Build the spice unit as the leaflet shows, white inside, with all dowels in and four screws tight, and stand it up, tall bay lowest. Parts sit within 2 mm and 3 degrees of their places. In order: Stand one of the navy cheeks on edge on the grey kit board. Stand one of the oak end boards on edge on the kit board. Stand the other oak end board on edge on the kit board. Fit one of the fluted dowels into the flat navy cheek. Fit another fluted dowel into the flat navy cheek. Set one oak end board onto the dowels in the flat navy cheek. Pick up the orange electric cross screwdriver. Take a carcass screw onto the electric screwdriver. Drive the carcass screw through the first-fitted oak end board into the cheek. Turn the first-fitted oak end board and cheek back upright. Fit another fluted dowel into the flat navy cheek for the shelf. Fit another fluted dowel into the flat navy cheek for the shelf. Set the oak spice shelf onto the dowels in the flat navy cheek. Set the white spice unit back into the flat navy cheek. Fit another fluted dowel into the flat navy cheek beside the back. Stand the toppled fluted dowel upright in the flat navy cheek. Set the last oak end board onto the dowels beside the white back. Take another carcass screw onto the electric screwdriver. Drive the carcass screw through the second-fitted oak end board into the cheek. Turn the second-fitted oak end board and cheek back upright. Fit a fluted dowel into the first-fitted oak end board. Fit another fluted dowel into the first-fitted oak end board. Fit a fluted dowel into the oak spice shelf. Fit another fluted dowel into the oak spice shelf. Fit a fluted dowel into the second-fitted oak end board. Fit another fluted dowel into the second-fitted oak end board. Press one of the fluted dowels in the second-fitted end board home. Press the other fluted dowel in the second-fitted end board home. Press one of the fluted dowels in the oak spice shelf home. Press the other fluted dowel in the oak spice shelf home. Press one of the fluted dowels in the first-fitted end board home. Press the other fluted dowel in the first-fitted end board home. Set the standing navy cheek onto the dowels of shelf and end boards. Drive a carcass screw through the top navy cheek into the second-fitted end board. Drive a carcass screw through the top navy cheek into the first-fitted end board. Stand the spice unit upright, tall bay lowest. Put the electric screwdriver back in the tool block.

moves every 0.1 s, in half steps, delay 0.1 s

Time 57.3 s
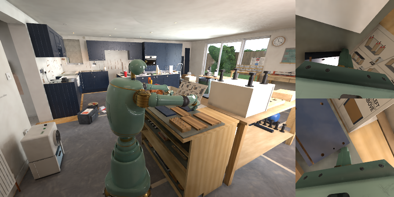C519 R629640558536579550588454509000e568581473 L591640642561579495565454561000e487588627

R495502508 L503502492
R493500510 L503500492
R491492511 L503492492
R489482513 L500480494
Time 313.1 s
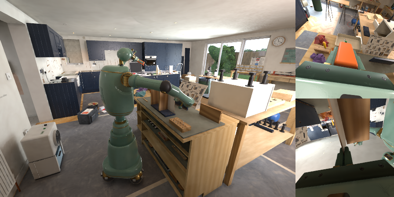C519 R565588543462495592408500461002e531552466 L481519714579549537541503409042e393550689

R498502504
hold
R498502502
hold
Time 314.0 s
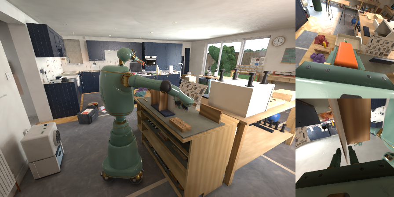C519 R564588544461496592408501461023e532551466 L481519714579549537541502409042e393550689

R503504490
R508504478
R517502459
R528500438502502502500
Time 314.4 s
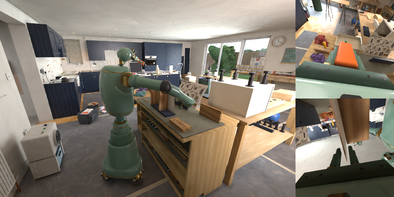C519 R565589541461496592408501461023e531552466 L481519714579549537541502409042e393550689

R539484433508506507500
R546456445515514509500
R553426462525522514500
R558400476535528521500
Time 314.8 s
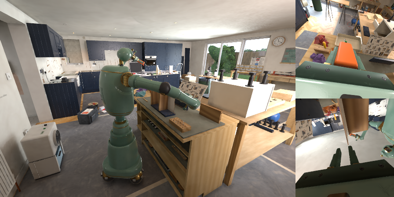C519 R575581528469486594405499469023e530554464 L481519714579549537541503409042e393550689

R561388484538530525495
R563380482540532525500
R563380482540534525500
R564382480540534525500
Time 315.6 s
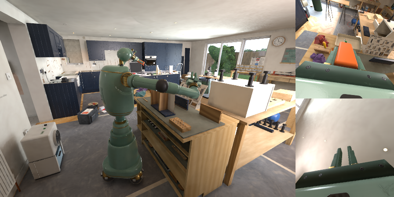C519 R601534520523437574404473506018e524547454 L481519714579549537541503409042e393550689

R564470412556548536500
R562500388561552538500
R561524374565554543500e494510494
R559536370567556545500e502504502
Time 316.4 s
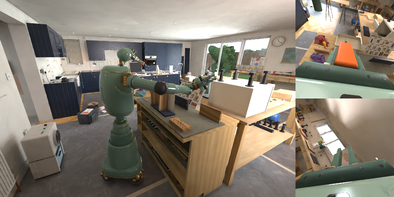C519 R626538476584455470455411507018e522550452 L481519714579549537541502409042e393550689

R503642510554500564500e504504504
R499646518554498564500e504502504
R490642525554496564500e502500502
R477632534554496564500e502498502
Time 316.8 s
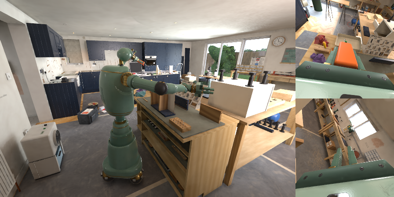C519 R627568478592511462499405468018e522551452 L481519714579549537541503409042e393550689

R458616549552496562500
R439596564550496558500
R424588577548496558500
R418578582548496556500
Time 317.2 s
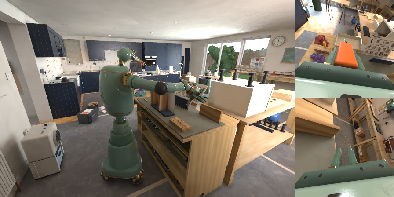C519 R616591490576561480537433436018e522551452 L481519714579549537541503409042e393550689

R414576586548496556500
R412574586546496555500
R420574577542496551500e506504506
R438576560533496540500
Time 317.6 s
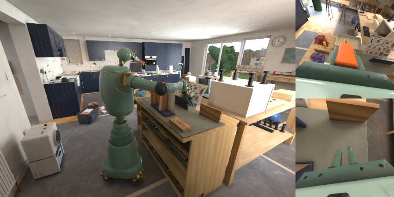C519 R598607509546589508558478421018e523552453 L481519714579549537541503409042e393550689

R457570539522498528500
R476558520513498515500
R492538505
hold
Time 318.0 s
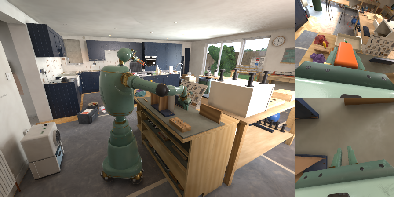C519 R591620517530593522561500420018e524554455 L481519714579549537541502409042e393550689

R498506500500500500500
hold
hold
B498502496
B493509483
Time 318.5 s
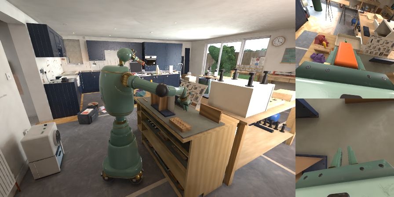C519 R590621517530593522561500420018e524555455 L481519714579549537541503409042e393550689

B486517466
B481524453
B478529445
B477529444
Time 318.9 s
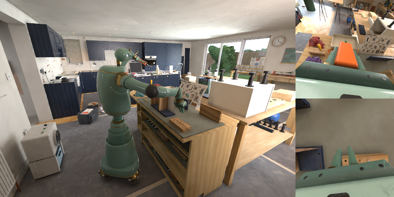C519 R576621503532593519551500414018e507555450 L489519712582549528531503405042e398550695

B480526450
B484520461
R502506498 B490512477
hold
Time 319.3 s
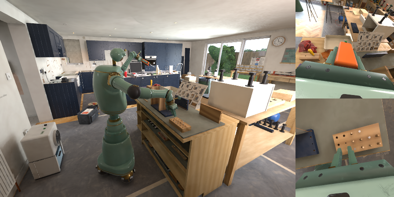C519 R556621489535593514539500408018e478555446 L499520708585549516517502402042e407550704

hold
hold
hold
hold
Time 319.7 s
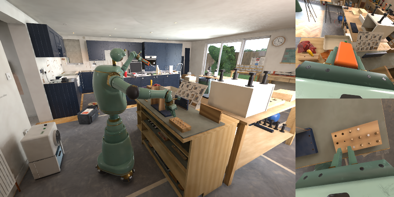C519 R556621489534593514539500408018e476555446 L500519707585549516517503401042e408550705

R498512498
R498524494
R496536494
R494540494
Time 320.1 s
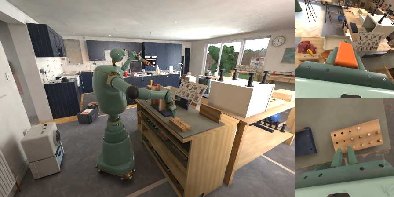C519 R556623488534593514539500408018e476556446 L499519708586549516517503401042e408550705

R496534496
R498524498
hold
R500506498500500500481
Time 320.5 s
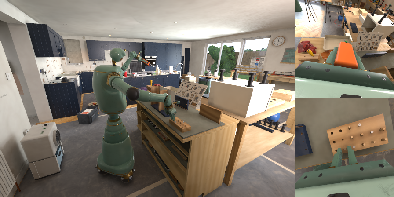C519 R555630488534593514539500408018e476558446 L499519707586549516517502401042e408550705

hold
hold
hold
R498502500
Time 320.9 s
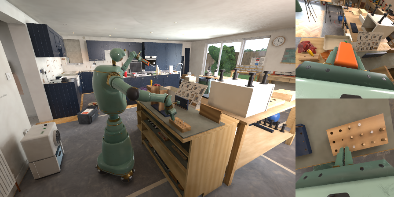C519 R555630488534593514539500408004e476558446 L499519708586549516517502401042e408550705

R498496500
R500484500
R501466508
R500452522
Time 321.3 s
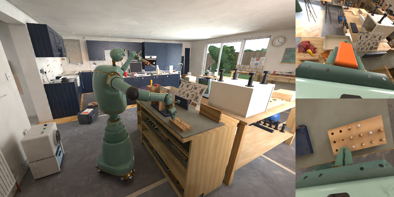C519 R555627488534593514539500408004e476558446 L499519707586549516517503401042e408550705

R504444550
R508446579
R513464601
R514488615
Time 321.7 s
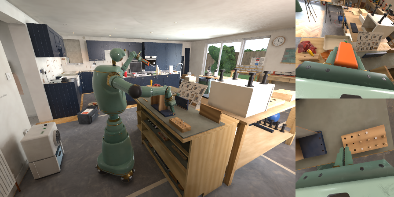C519 R557615501534593514539500408004e480555449 L499519707586549516517503401042e408550705

R514516617e561506569
R512538611500500498500
R510550589
R506552561
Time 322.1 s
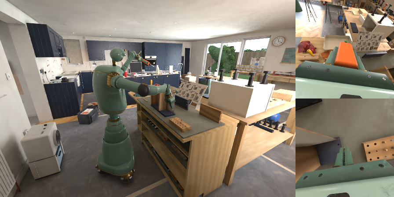C519 R560619526534593514539500408004e493557463 L499519708585549516517503402042e408550705

R502546532
R499532510
R500518500
hold
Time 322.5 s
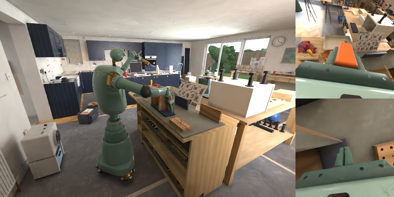C519 R561627532535593514539500408004e496561470 L499519707586549516517503401042e408550705

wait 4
R498504498
hold
hold
hold
R500506500
R500510500
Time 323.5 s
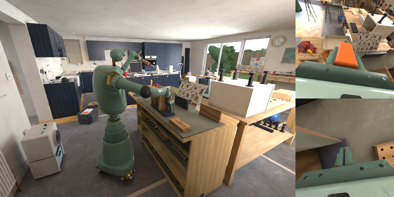C519 R561628532535593514539500408004e496562470 L499519708586549516517502401042e408550705

R502514502
R502514502
R502512502
R502510500
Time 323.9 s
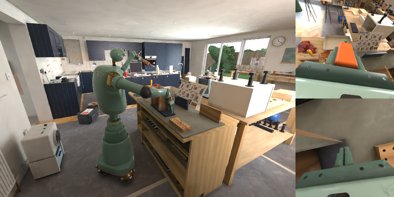C519 R561630532535593514539500408004e496563471 L499519708586549516517502401042e408550705

R500508500
hold
hold
hold
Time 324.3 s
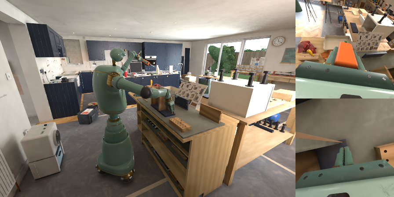C519 R561631532535593514539500408004e496563472 L499519708586549516517502401042e408550705

R500506500
R502510502
R502516502
R500522500
R500530500
R500536500
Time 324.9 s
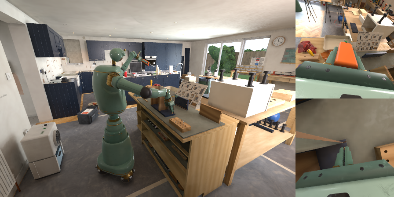C519 R562631533536592514539499408004e496564472 L499519707586549516517502401042e408550705

R500542500
R502546500
hold
R502546500498500506515
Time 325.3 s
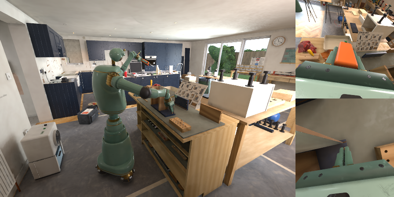C519 R562631533537592515538499408004e496564472 L498519707586549516517502401042e408550705

hold
R506518500
hold
R496496498
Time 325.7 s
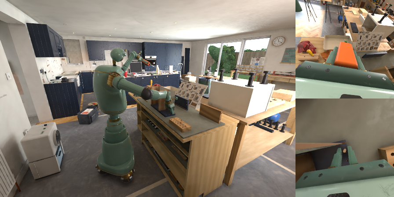C519 R562637533534593514539499408019e497566473 L500520708585550516517503401042e408550705

R500484500
R500470498
R499454490
R500446476
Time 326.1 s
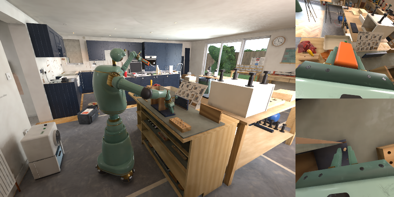C519 R562633533534593514539499408019e497564473 L500519708585549516517502401042e408550705

R504450442
R509456406
R510466390
R510478386e460478445
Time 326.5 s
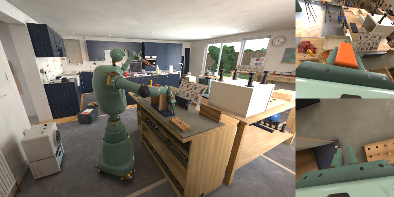C519 R563621521535593514539499408019e493559464 L499519708586549516517502401042e408550705

R508506386
R508530388
R509538402
R508534418
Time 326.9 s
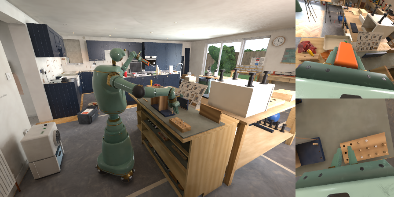C519 R565621496535593514539499408019e484557453 L499519708586549516517502401042e408550705

R503520452
hold
hold
hold
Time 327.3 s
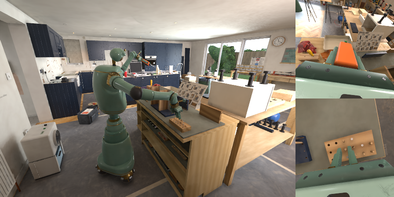C519 R566625485535593514539499408019e481558451 L499519707586549516517503401042e408550705

hold
hold
R500512500502500500500
R500520498
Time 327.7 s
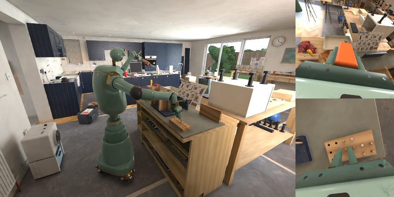C519 R566625485535593514539499408019e481558451 L499519707586549516517503401042e408550705

R498530498
R498534498
R500528498
R500520500
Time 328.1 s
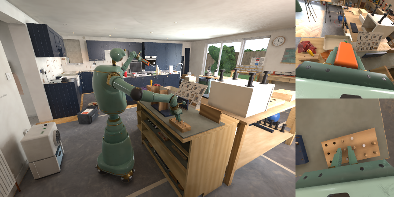C519 R566631484534593514539500408019e482560452 L499519707586549516517503401042e408550705

hold
R498506498500500500481
hold
hold
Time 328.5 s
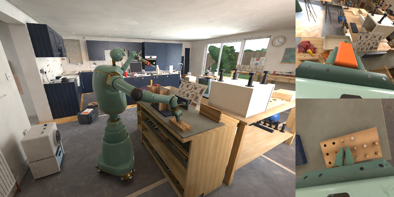C519 R566632484534593514539500408006e482561452 L499519708586549516517502401042e408550705

hold
R500502500
R500494500
R498482500
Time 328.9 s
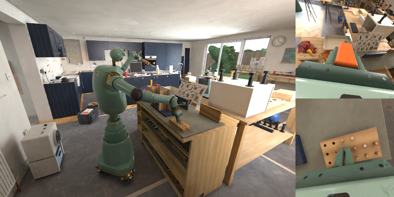C519 R566632484534593514539500408006e482561452 L499519708586549516517503401042e408550705

R493466508
R488450521
R478444549
R467446576e504474498
